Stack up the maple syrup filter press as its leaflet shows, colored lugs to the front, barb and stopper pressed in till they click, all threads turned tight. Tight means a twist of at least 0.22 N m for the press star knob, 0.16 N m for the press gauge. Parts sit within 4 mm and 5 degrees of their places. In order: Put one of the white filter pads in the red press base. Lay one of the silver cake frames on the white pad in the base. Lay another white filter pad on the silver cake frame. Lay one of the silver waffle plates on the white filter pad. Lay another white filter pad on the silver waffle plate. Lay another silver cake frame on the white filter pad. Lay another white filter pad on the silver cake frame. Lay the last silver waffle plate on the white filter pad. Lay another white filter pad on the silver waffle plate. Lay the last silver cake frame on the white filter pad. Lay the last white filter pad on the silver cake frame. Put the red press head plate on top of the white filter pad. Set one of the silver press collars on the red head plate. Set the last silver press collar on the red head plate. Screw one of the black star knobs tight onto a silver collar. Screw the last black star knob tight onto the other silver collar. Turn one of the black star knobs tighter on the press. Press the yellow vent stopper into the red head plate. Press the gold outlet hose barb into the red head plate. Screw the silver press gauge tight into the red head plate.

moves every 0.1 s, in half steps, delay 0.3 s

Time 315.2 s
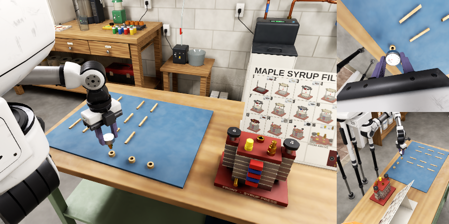C534 R446618386500600500570500572039e362548356

R601444479e578470567
R603450478e582496576
R603448480e589496571
R603450480e594480560
R603450478e601484554
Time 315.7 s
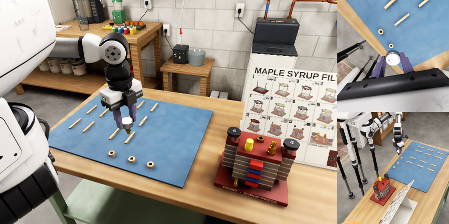C534 R466600382500600500570500572039e375537367

R604450477e604496553
R603452478e605490541
R605456479e608474527
R606460477e609468515
R608468476501500497500e612480512
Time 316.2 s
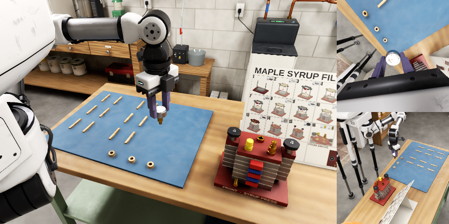C534 R492587376499600500570501572039e400535383

R611476477e617508518
R613486478e620516515
R613492478e618508502
R613496478
R611498477
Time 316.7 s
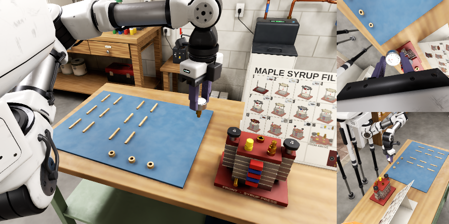C534 R519579371500600500570500572039e429530388

R605500479
R597502481
R579508485
R559514490
R539522495
